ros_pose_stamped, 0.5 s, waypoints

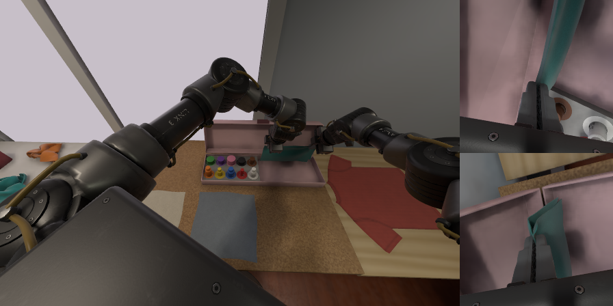R 779 -39 939, 44 24 -86, -76 -42 -50, 2. L 683 139 938, 43 24 -87, -76 -42 -49, 2. Base. Head 30 47. Camera 119 40 1462, 59 34 -73, 50 -87 0
right_pose: {position: {x: 0.7795, y: -0.0389, z: 0.9388}, orientation: {x: -0.831, y: 0.492, z: -0.133, w: 0.223}}
right_gripper: {position: 0.0024}
left_pose: {position: {x: 0.6826, y: 0.1393, z: 0.9376}, orientation: {x: -0.831, y: 0.494, z: -0.130, w: 0.220}}
left_gripper: {position: 0.0025}
base: {forward: 0.0000, left: 0.0000, turn_left: 0.000}
head: {pan: 0.525, tilt: 0.819}

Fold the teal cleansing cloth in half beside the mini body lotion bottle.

right_pose: {position: {x: 0.7629, y: -0.0491, z: 0.9160}, orientation: {x: -0.830, y: 0.491, z: -0.135, w: 0.227}}
right_gripper: {position: 0.0000}
left_pose: {position: {x: 0.6651, y: 0.1301, z: 0.9145}, orientation: {x: -0.830, y: 0.492, z: -0.134, w: 0.227}}
left_gripper: {position: 0.0049}
head: {pan: 0.524, tilt: 0.821}
